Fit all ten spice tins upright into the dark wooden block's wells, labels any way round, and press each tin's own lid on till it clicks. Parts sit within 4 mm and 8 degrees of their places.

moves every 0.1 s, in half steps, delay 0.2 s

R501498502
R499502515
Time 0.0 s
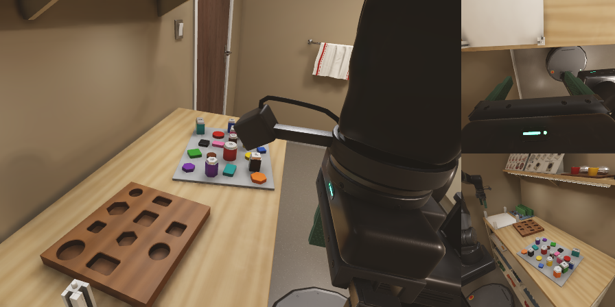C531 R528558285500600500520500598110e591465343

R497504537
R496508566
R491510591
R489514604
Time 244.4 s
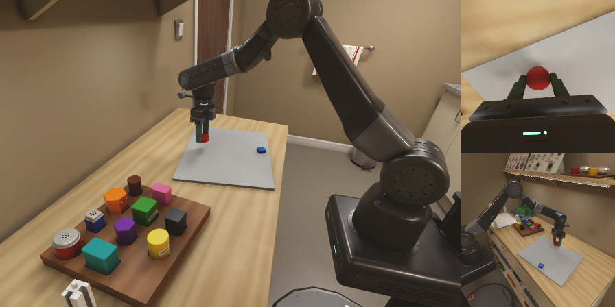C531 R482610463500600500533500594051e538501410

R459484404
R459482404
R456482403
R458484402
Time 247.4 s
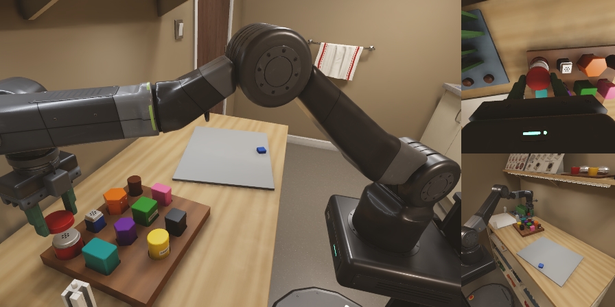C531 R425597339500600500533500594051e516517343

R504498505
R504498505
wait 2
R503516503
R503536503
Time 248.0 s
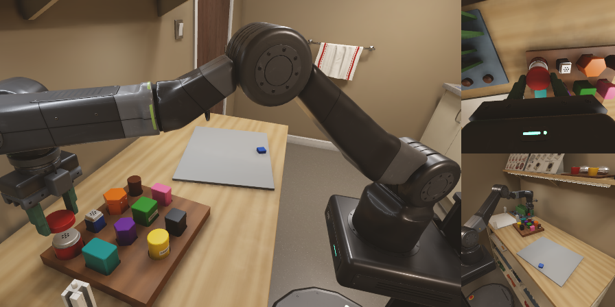C531 R425597340500600500533500594051e516517344

R503542501
R503536501
R503526501
R503520501
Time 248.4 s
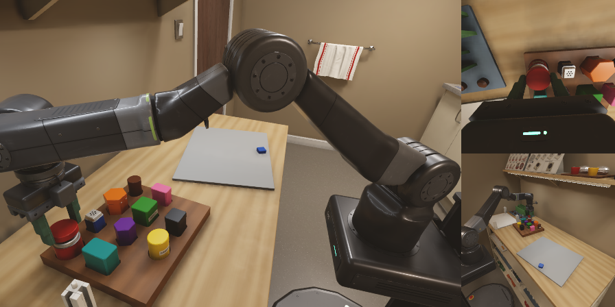C531 R426605340500600500533500594051e514519344

R503510501
hold
hold
R503502501500500500511
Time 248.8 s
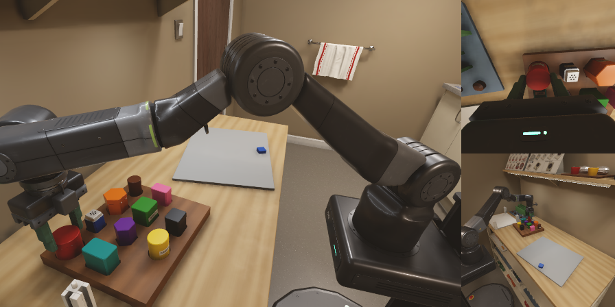C531 R426608340500600500533500594051e514520343

hold
hold
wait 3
R503490501
R503480501
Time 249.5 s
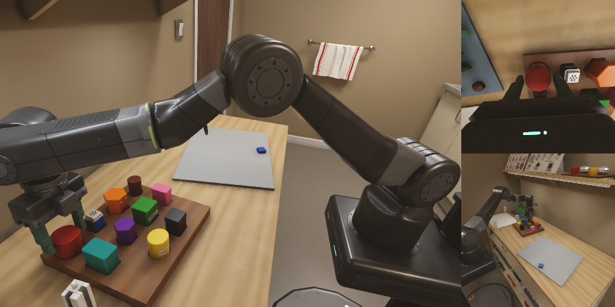C531 R426609340500600500533500594062e514521343

R503476501
R503478501
R503484501
hold
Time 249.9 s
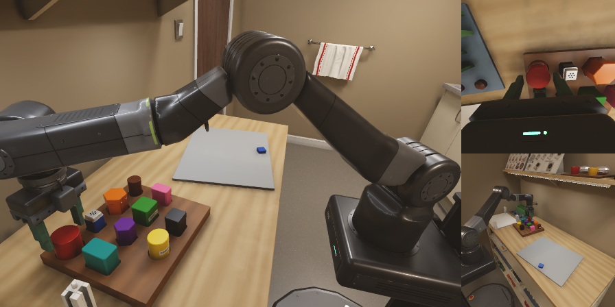C531 R426606340500600500533500594062e514519343

hold
R503498501500500500460
R503498501500500500460
R503498501500500500460
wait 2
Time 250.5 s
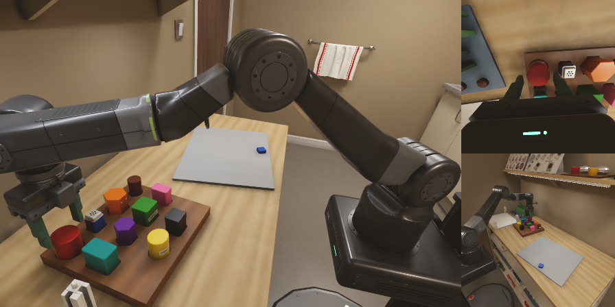C531 R426604340500600500533500594062e515519343

R503498501500500500466
hold
hold
hold
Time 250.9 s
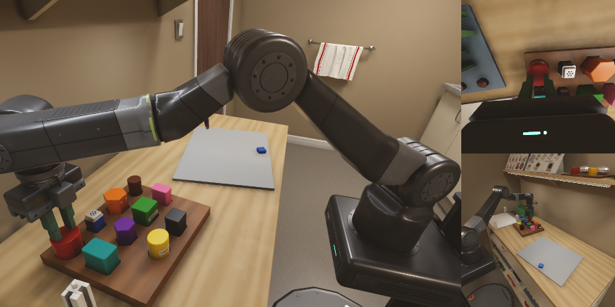C531 R426604340500600500533500594022e514519343

hold
hold
R503506503
R503514503
R503518501
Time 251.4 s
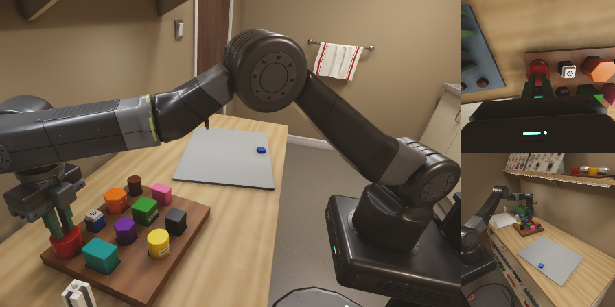C531 R426604340500600500533500594014e514519343

R503520501
R503528501
R503532501
R503532501
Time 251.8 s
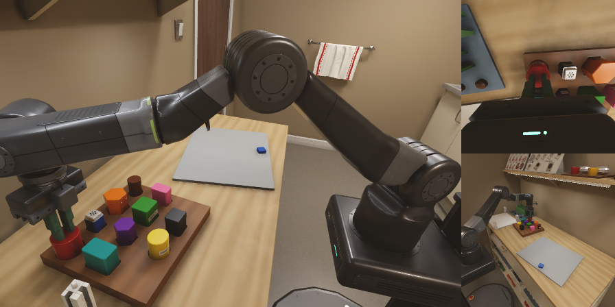C531 R426606340500600500533500595014e514519343

hold
hold
R501510502
R503488503
R516466516500498500500
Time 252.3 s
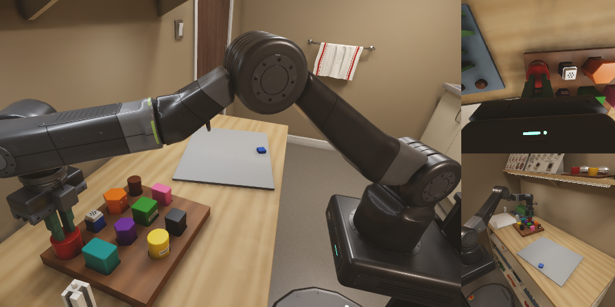C531 R426606340500600500533500595014e514520343

R534448533501496502500
R554454558499492503500
R568476575500490500500
R574492581500490500500
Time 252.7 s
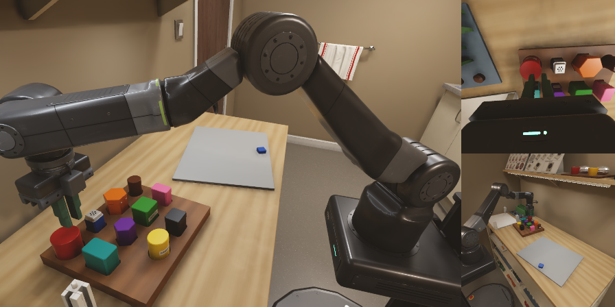C531 R430599345500600500530500595014e517513346

R574500581500488500535
R577502582500488500500
R577504582499490498500
R575504583499490498500
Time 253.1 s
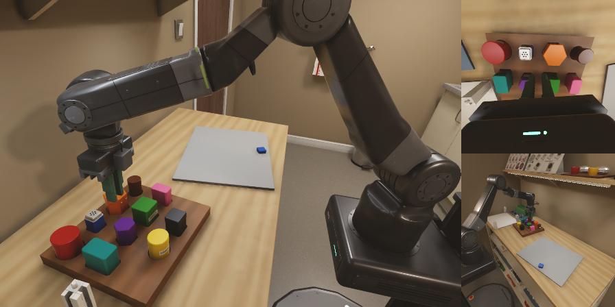C531 R448598365499600500521500598014e530495357

R575506583502488499500
R574506581502488499500
R574504581500490500500
R575504583500490500500
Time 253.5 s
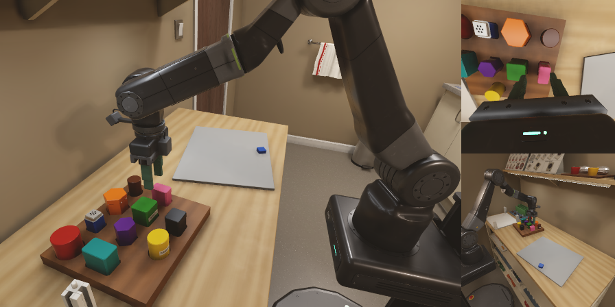C531 R463599381500600500513500599049e536489364

R577506583502488499500
R576506581502488499500
R574506579500488500500
R574506581500490500500
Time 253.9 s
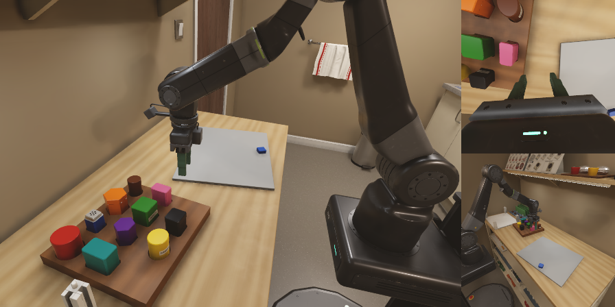C531 R479601400500600500505500600049e544483373

R574504581502490499500
R576504581502488499500
R574506581500488500500
R574506581499490498500
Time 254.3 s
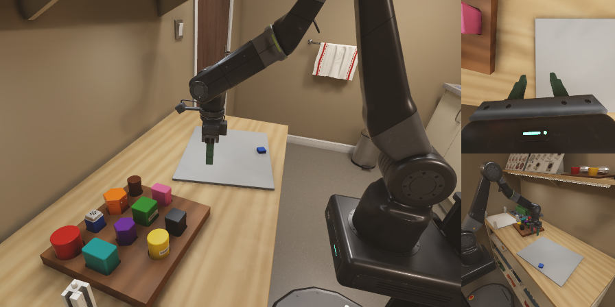C531 R496602418500600500496500600049e551479381

R574506581501490497500
R576506579502488499500
R576504579502488499500
R576504581500490500500
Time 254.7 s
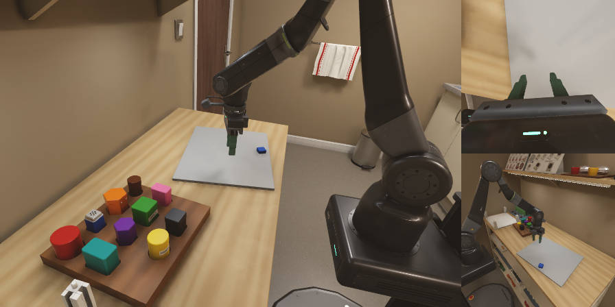C531 R512604436500600500488500599049e557478391

R574508581500490500500
R574510579502488499500
R572514575502488499500
R564520568502492499500
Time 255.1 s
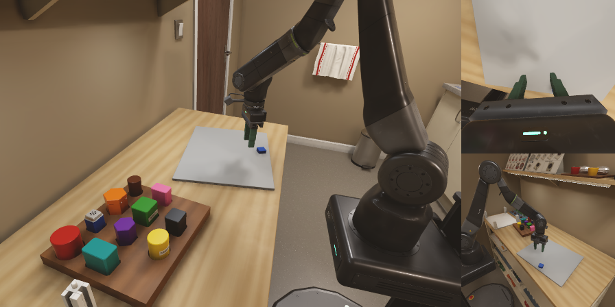C531 R528605454500600499479501598049e563478401

R552524557502494499500
R532526534502496499500
R514526512
R504516501500498500500
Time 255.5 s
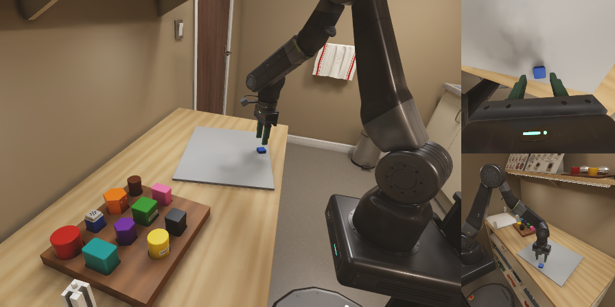C531 R542611469500600500473500596049e567483413

hold
R501498497
hold
hold
hold
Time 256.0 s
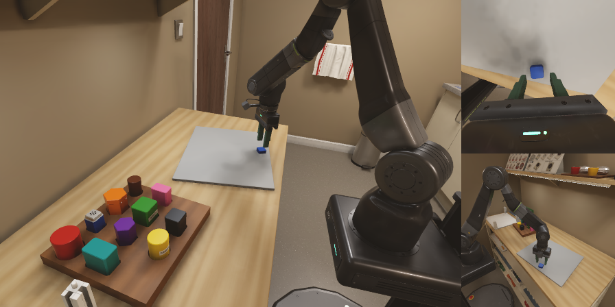C531 R542613469500600500472500596049e566484415

R501498496
R500498494
hold
hold
hold
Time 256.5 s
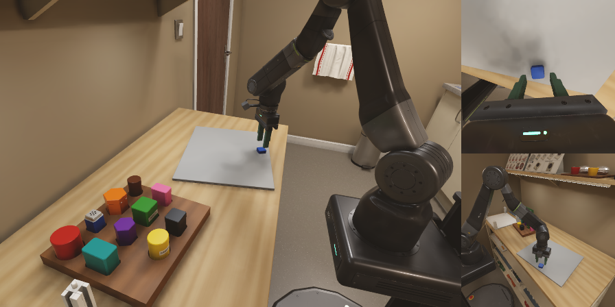C531 R542613469500600500472500596049e566484414

R501518497
R501536497
R501538497
R501528497
R501516497
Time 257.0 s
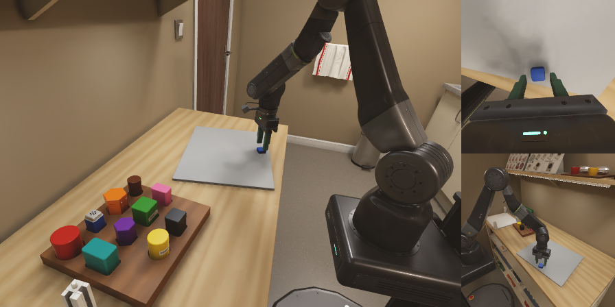C531 R542618469500600500472500596049e564486417

hold
hold
hold
R501498497500500500471
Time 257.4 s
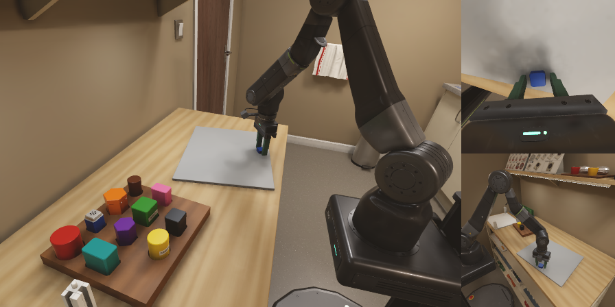C531 R542622469500600500472500596049e562488419

hold
hold
hold
hold
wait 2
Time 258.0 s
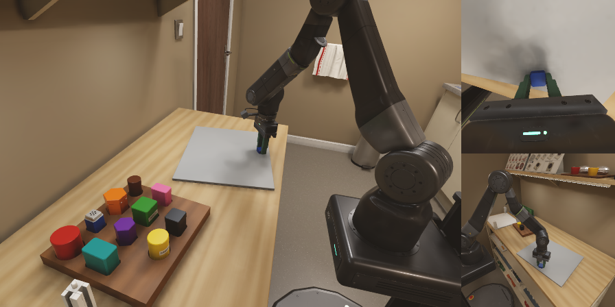C531 R542622469500600500472500596031e562488419

hold
R491486486502502499500
R476472472502504499500
R454468449500508500500
R437470434498510501500
R428474425500512500500
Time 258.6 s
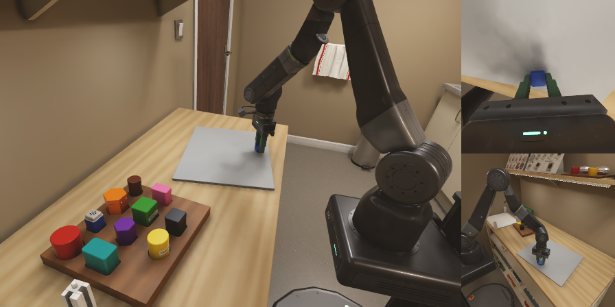C531 R538618465500600500474500597031e562486415

R426478421500512500500
R426480421499512503500
R426480421499512503500
R426480421500512500500
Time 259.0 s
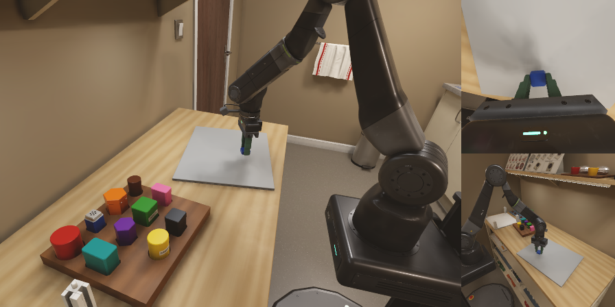C531 R520612446500600500484500599031e556482400

R426480421500514500500
R424480421498514501500
R425478423498512501500
R427480423501512502500
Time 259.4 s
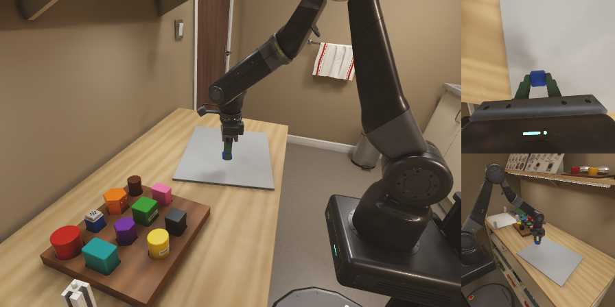C531 R505609431500600500493500600031e552481392

R426480421501512502500
R426480421498512501500
R427480423498512501500
R425482423500514500500
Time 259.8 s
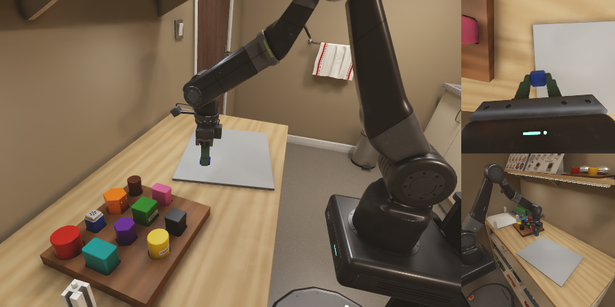C531 R488604414500600501503499600031e547482382

R425480423500514500500
R427480423499512503500
R427480423499512503500
R427480423500512500500
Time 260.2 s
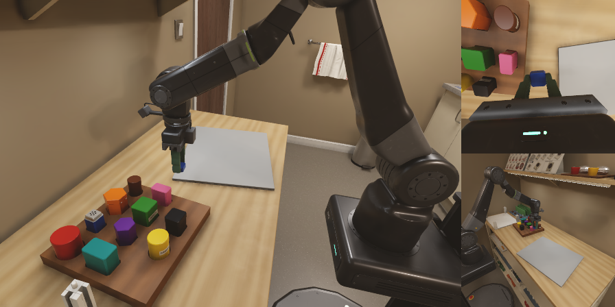C531 R471600396501600500513500599031e541485373

R427482423500512500500
R427482423498512501500
R425482423498512501500
R425484423501514502500
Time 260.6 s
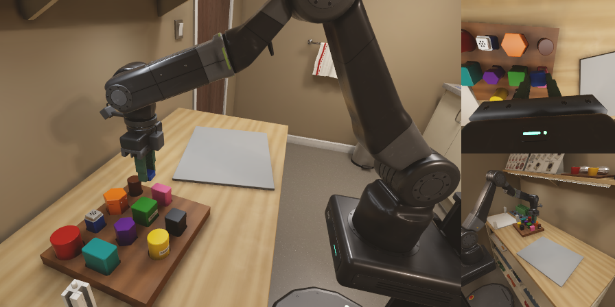C531 R454596379501600500522500597031e534491365

R428488425501514502500
R439498433498510501500
R450508449498508501500
R469516470
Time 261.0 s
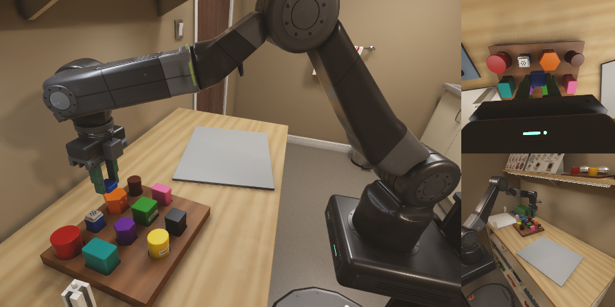C531 R438593362500600500532499595031e525500356

R490520488501502502500
R499514498
hold
hold
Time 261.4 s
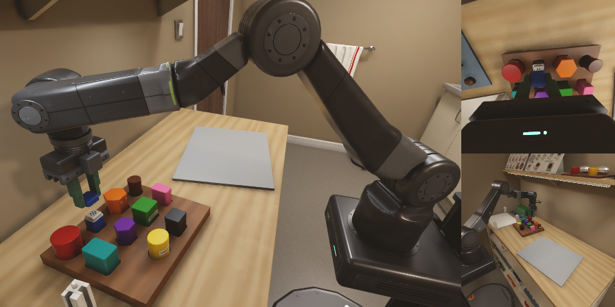C531 R432598356500600500535500594031e519508352

hold
hold
hold
R504498505
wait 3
